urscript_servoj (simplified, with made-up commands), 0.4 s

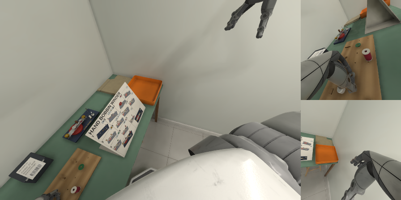R joints -28 92 75 112 101 -98 20, 383 -583 616, 0 0 -100, 100 0 0, 104, tips 9 -10 133, 25 112 135, 7 113 135, -11 113 131. L joints -42 54 -13 127 23 -30 24, 272 407 18, -2 -10 -99, -98 19 0, 6, tips 17 -35 122, 18 -67 123, 7 -47 75, -11 -44 67. Torso joints 840. Base. Camera 120 -36 736, 59 -29 -75, -45 -90 0
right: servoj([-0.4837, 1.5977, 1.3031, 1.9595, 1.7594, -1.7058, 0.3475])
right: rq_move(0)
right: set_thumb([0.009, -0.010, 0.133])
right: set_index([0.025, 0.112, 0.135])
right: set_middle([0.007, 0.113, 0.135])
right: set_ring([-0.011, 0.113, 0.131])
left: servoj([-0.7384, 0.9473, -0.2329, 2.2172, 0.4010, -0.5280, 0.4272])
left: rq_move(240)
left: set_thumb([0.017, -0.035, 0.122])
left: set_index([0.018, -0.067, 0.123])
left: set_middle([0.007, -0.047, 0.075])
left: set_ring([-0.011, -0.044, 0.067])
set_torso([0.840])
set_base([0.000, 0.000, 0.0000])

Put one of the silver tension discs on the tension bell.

left: servoj([-0.7407, 0.9524, -0.2287, 2.2227, 0.4039, -0.5306, 0.4302])
left: rq_move(255)
left: set_thumb([0.018, -0.039, 0.121])
left: set_index([0.019, -0.063, 0.122])
left: set_middle([0.007, -0.047, 0.070])
left: set_ring([-0.011, -0.045, 0.063])
set_base([0.000, 0.000, 0.0002])
